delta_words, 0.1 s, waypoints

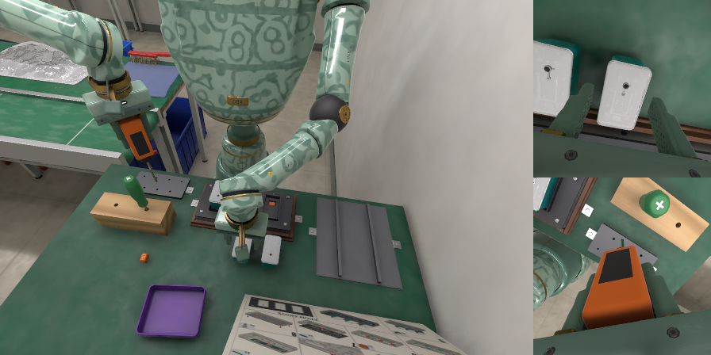R -281 388 432, 0 100 -1, -80 -1 -61, 42. L -29 580 271, 0 100 1, -99 -1 15, 60. Base. Camera 636, 4 76 64, 100 -5 0

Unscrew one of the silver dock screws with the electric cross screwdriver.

R left 1 up 1 tipaway 0 close 10 L left 1 up 48 away 1 tipaway 0 B500500500
